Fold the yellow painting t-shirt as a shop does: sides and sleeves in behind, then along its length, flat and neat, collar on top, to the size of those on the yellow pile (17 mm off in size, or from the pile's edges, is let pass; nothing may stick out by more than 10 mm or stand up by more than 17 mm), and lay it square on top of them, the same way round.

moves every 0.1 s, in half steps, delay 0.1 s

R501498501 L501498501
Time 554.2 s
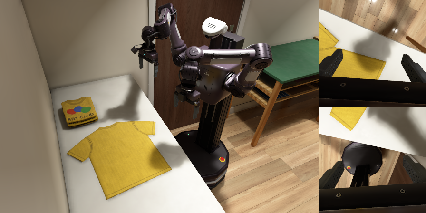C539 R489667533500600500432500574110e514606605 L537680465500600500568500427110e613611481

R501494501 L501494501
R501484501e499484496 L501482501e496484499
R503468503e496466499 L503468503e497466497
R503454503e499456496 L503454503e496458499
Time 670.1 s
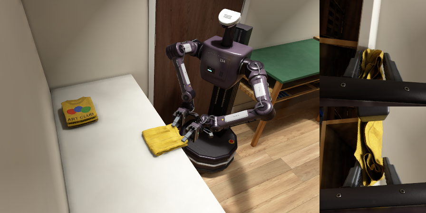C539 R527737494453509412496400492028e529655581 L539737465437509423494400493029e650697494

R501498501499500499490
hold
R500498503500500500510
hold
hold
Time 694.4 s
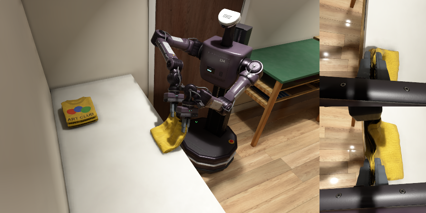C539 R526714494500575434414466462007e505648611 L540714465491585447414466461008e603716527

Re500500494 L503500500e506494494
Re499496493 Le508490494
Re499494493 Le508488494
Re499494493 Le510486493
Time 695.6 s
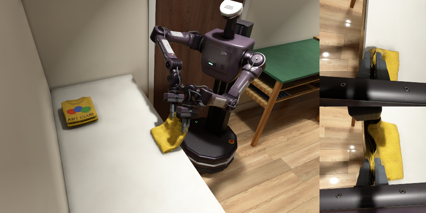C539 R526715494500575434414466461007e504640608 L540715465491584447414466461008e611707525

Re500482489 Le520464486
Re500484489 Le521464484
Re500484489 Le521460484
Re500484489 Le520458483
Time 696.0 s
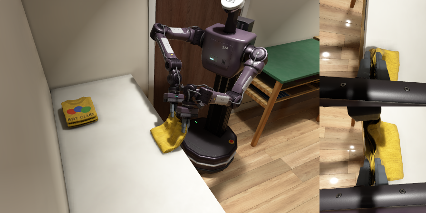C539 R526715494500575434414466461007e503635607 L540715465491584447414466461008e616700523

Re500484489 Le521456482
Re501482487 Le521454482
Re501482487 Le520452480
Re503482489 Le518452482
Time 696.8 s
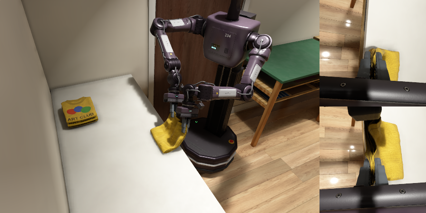C539 R526715494500575434414466461007e504626603 L540715465491584447414466461008e625681517

R501496501e504490490 L501496501e508462489
Re504492490 Le504466490
Re506492491 Le503468492
Re504494493 Le501472493
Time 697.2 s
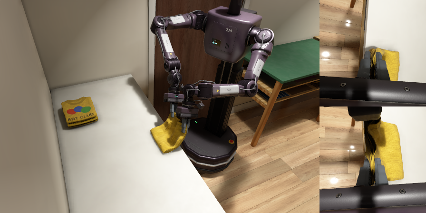C539 R526715494500575434414466461007e504623602 L540715465491584447414466461008e627674516

Re504496493 Le500476494
hold
R501496501e503498494 Le499484496
L503496503
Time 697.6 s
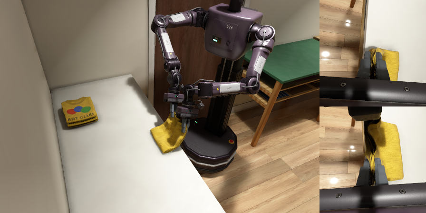C539 R526715494500575434414466461007e505622601 L540715465490585447414466461008e628671515

hold
hold
hold
L500496503
hold
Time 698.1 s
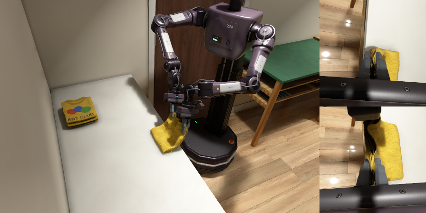C539 R526715494500575434414466461007e505622601 L540715465491585447414466461008e628670515

hold
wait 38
Le494488492
Le490474482
Le487464476
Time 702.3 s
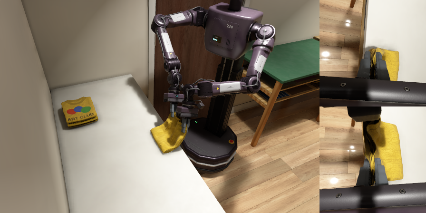C539 R526714494500575434414466461007e505622601 L540715465490584447414466461008e627668514

Le484458473
Le483454472
Le483452475
Le484452476
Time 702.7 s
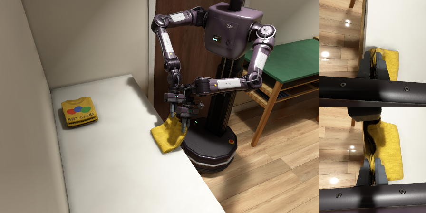C539 R526715494500575434414466461007e505622601 L540715465490584447414466461008e625659508

Le484450479
Le483448480
Le483448483
Le482450487
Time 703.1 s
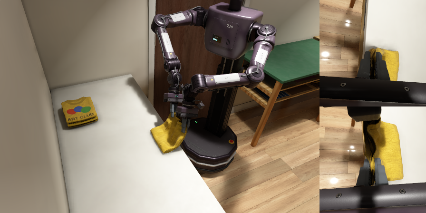C539 R526715494500575434414466461007e505622601 L540715465490584447415466461008e623648503

Le479446490
Le479448493
Le477448497
Le476452502
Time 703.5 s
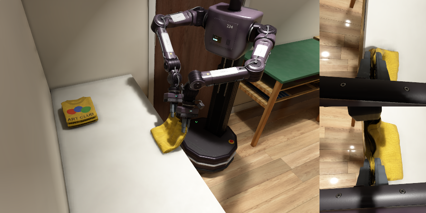C539 R526714494500575434414466461007e505622601 L540715465490584447415466461008e619637501

Le476454504
Le473450507
Le470454513
Le472458514
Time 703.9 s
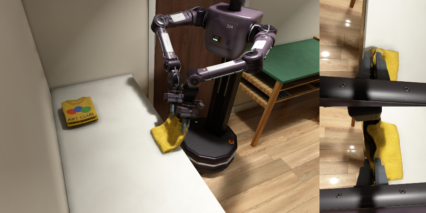C539 R526715494500575434414466461007e505622601 L540715465490584447415466461008e615625502

Le473464516
hold
hold
hold
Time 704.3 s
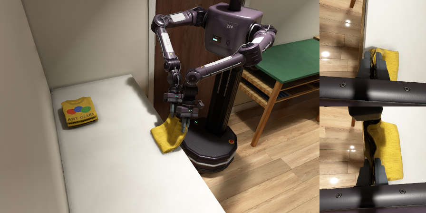C539 R526714494500575434414466461007e505622601 L540714465491585447414466461008e612620503

hold
hold
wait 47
R503486503501500496500 L503486503500500497500
R503472503503500494500 L503472503503500494500
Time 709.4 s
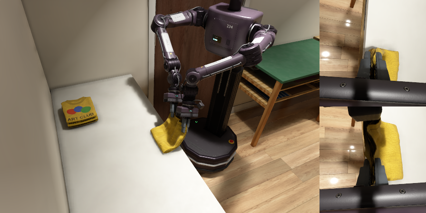C539 R527713494501575434414467461007e504621601 L540713465492585448414467461008e612620504

R501464501504500493500 L501464501504500493500
R501462501504500490500 L504462501504500490500
R504460501504500490500 L504460501504502490500
R506460503504500490500e500478503 L504458501504502490500
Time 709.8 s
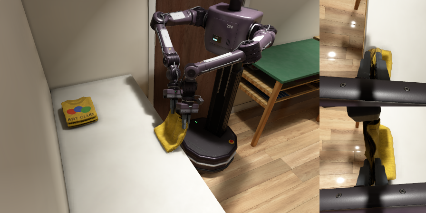C539 R527706494505577436412473461007e503618603 L540706465496587450412473461008e611616505

R507456501504500490500 L506458500504500490500
R507456501504502490500 L506456500504500490500
R507456501504502490500 L508456500504502490500
R511456500506502491500 L510456501504502490500
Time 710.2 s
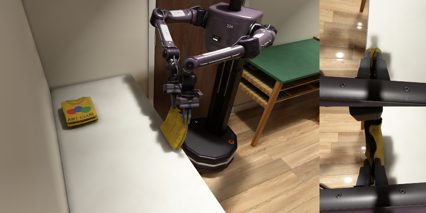C539 R528696494511578439410481461007e503613605 L541696465502588453410481461008e609611507

R520456500504504493500 L516454499503504492500e493476510
R530456498503506492500 L525456497503506492500e504470504
R541456501504508490500 L535454496504508490500e510464501
R551454500504510490500 L542456497504510490500e518454501
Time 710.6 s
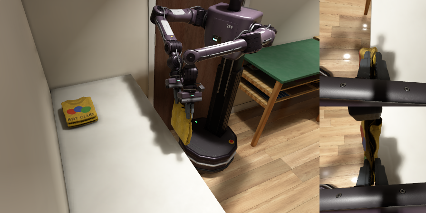C539 R534687493513579440407489464007e504609604 L545687464506589455407489464008e611604507

R558458501503510492500 L548460497503510492500e527452498
R562464503501510493500 L552464498501510493500e535462493
R561472501501512496500 L549470498501512493500e538466493
R561478501501512496500 L549478498503512494500e537468494
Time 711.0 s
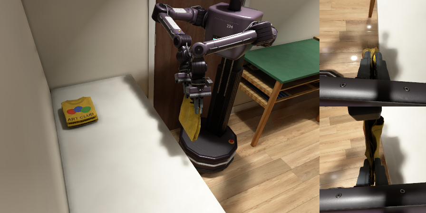C539 R547679493512580441404494472007e507606600 L556679463507590456404494472008e620593505

R559482503501510496500 L548482500501510496500e538474493
R558484504501510496500 L548486503501510496500e540482491
R557486505500510497500 L547486504501510496500
R558486507500510497500 L547486504500510497500
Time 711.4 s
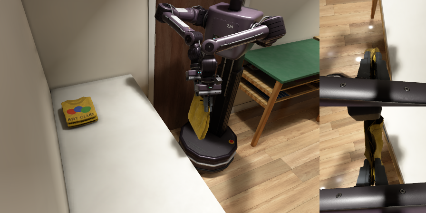C539 R560676494509580440402497480007e511604595 L566676463506590457402497480008e631588503

R558488507500512497500e530490470 L547488504500510497500
R559488505500512497500 L547488504500510497500
R558492507500510497500 L545490505500510497500
R557492508501510499500 L545490505500510497500
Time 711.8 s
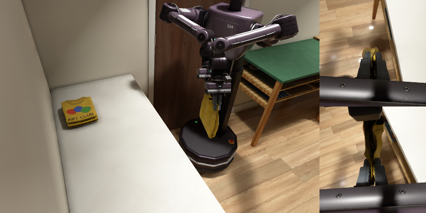C539 R573674494506580440401499488007e518602589 L577674463504590456401498488008e642586501

R554492508501510499500 L544492507500510497500
R551492508500508497500 L541492507500510497500
R548494508499508499500 L540494508500510497500
R545496508500508500500e537494474 L537496508500508500500
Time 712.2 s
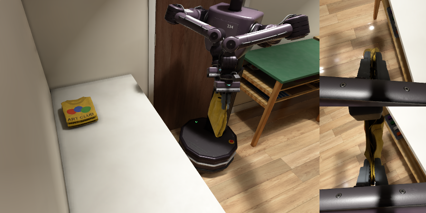C539 R585672496502580440400499496007e525601582 L587672464502590456400500496008e653585501

R542496508500508500500e538492476 L535496507500508500500
R541496507500508500500 L534496505500508500500
R538498507499508499500 L530496507499506499500
R531498508499506499500 L524498507500506497500
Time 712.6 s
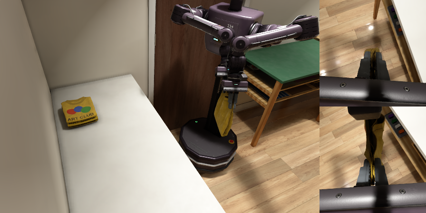C539 R595672497499580439400500501007e533600578 L594672465500590456400500501008e663586501

R517498506 L514498506
hold
hold
hold
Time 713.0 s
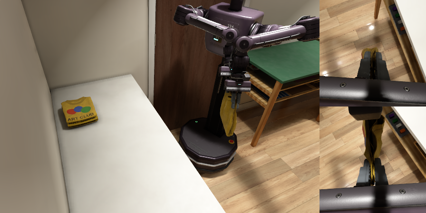C539 R596672497499580439400500502007e535600577 L595672465500590456400501502008e665586501

L500498503499500501500
hold
R501498504
R501498504
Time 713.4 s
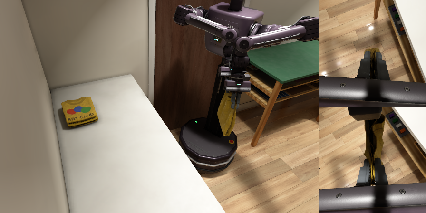C539 R596672497499580439400500502007e535600577 L595672465499590456400500502008e665587501

L499498504
hold
hold
hold
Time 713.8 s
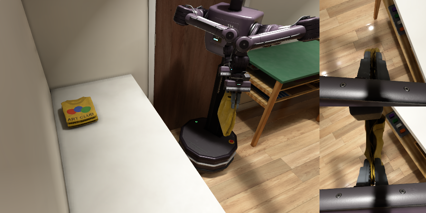C539 R596672497499580439400500502007e535600577 L595672465499590456400500502008e665587501

hold
hold
hold
hold
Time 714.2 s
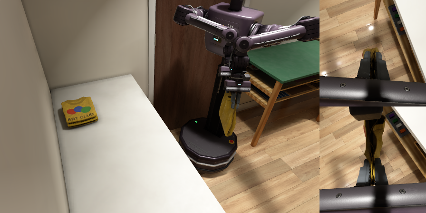C539 R596672497499580439400500502007e535600577 L595672465499590456400500502008e665587501

hold
hold
hold
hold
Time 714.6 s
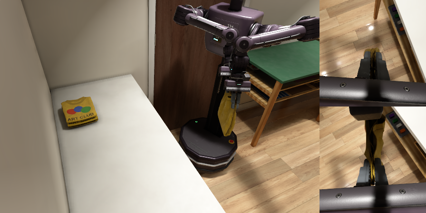C539 R596672497499580439400500502007e535600577 L595672465499590456400500502008e665587501

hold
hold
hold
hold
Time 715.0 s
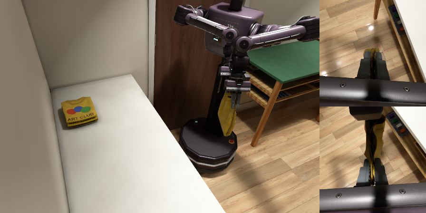C539 R596672497499580439400500502007e535600577 L595672465499590456400500502008e665587501

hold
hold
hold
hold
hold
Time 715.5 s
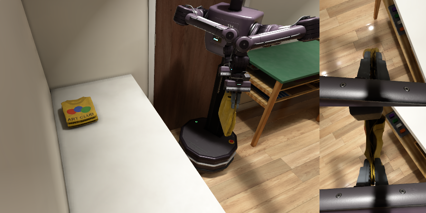C539 R596672497499580439400500502007e535600577 L595672465499590456400500502008e665587501

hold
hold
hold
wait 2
B503501496
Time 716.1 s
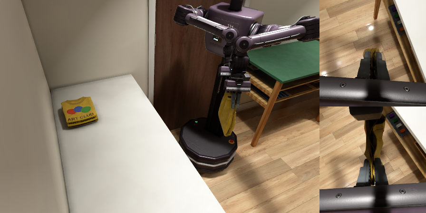C539 R596672497499580439400500502007e535600577 L595672465499590456400500502008e665587501

B508504488
B514506480
B519509473
B524511467
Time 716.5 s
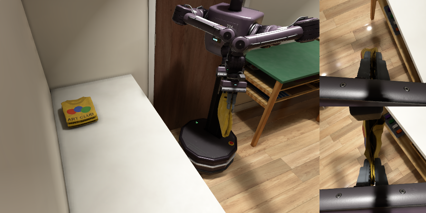C539 R588672493495580440400500508007e531600576 L585672461496590456400500508008e656587493

B528512460
B533514454
B536516448
B540517443
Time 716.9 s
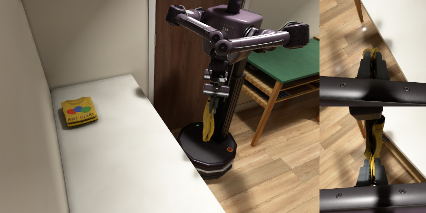C539 R565672484487580441402500521007e521600574 L559672453490590457402500522008e634587475

B543517438
B547518434
B549520431
B550520429
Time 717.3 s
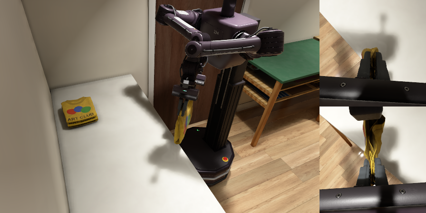C539 R527672477474580445410500543007e507600575 L513672449481590460410500543008e597587455

R501498504 B551520428
B552521427
R503496506500502500500 B552521426
B551520427
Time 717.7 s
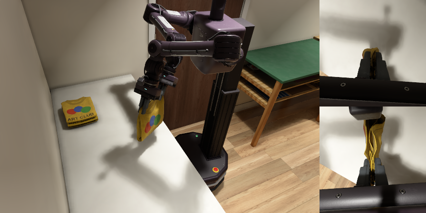C539 R493672479463580452420500561007e491600579 L474672453473590465420500560008e552586442

B550520429
B548520432
B546519435
B543517439
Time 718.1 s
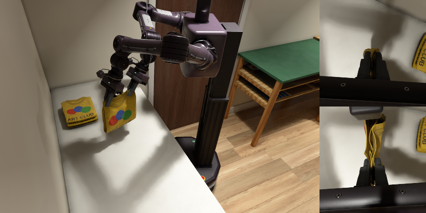C539 R458672488454580461435500576007e477600586 L434672467467590471435500576008e508586439

B540516443
B536515448
B532514454
B528512460
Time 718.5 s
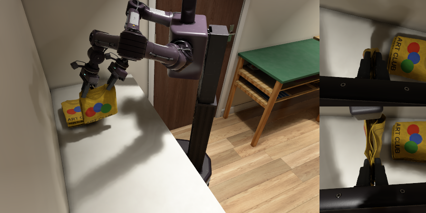C539 R433672500448580469448500586007e468600593 L406672483462590477448500585007e474586443

B523510467
B518508474
B513506481
B507504488
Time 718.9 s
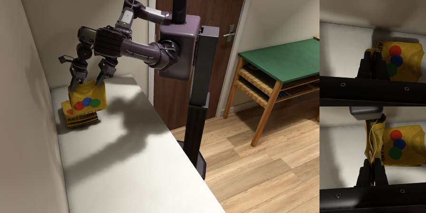C539 R421672507446580473456500590007e464600598 L392672493461590480455500590007e457586448

hold
hold
hold
hold
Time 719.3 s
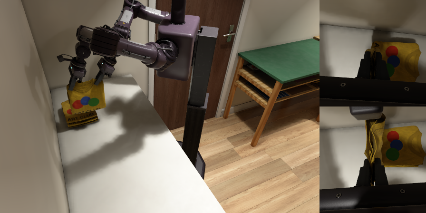C539 R421672508445580474456500590007e464600598 L392672494460590481456500590007e456587448

hold
hold
hold
hold
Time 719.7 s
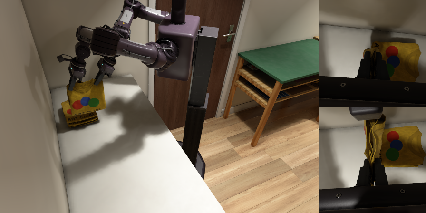C539 R420672508446580474457500590007e464600598 L392672494460590481456500590007e456587448

R504498501
hold
hold
hold
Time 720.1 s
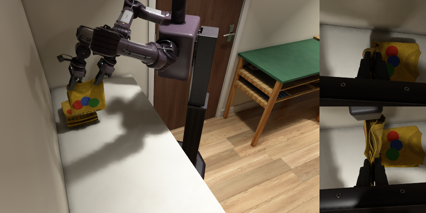C539 R420672508446580474457500590007e464600598 L392672494460590481456500590007e456587448

hold
hold
hold
hold
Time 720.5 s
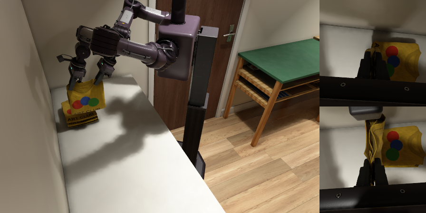C539 R420672508446580474457500590007e464600598 L392672494460590481456500590007e456587448

hold
hold
hold
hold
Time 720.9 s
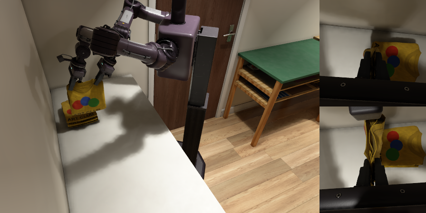C539 R420672508446580474457500590007e464600598 L392672494460590481456500590007e456587448

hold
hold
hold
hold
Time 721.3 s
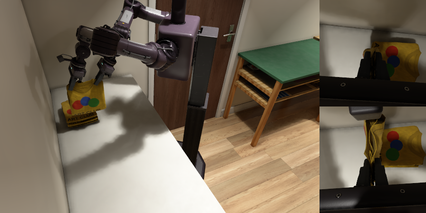C539 R420672508446580474457500590007e464600598 L392672494460590481456500590007e456587448

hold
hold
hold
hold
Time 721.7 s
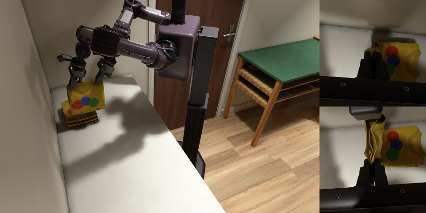C539 R420672508446580474457500590007e464600598 L392672494460590481456500590007e456587448

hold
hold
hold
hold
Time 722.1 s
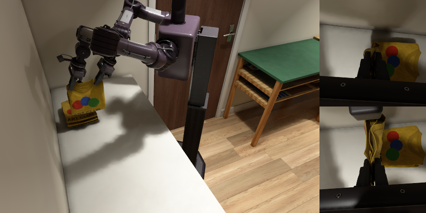C539 R420672508446580474457500590007e464600598 L392672494460590481456500590007e456587448

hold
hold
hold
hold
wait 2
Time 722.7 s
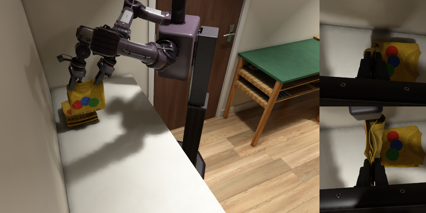C539 R420672508446580474457500590007e464600598 L392672494460590481456500590007e456587448

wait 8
L501498501
R499498499 L497498500
R492500497 L494498497
R490500496 L491498494
R490500496 L489500494
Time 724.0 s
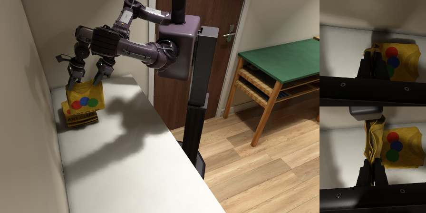C539 R418672507446580474457500590007e463601597 L390672493460590481456500590007e456587448

R490502496 L489500494
R487502496 L487500496
R487502496 L487502496
R487502496 L489504494
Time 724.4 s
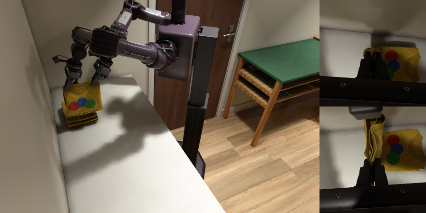C539 R415673505446580474457500590007e463602595 L386673491460590481456500590007e455588448

R489504494 L489504494
R490506496 L490504496
R490508496 L490506496
R492508497 L492510497
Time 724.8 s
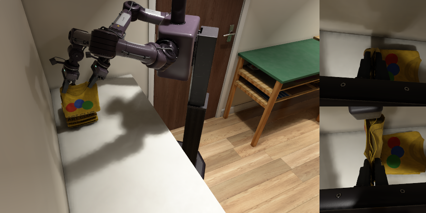C539 R412675504446580474457500590007e463603593 L383675490460590481456500590007e454589449

R492514497 L492514497
R493518499 L492518500
R496520501 L494520500e486522503
R497518503 L497518503e487524501
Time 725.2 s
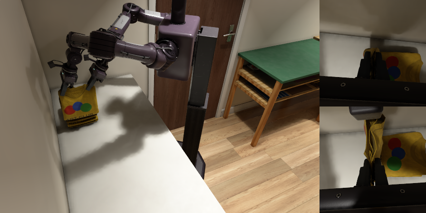C539 R410679503446580474457500590007e463606592 L381679489460590481456500590007e452591449

R497518508497500500500 L499516507499500499500e485514513
R497516514496500499500 L497514514496500499500
R496512518494500497500 L496512518494500497500
R496512521493500496500 L494512520494500497500
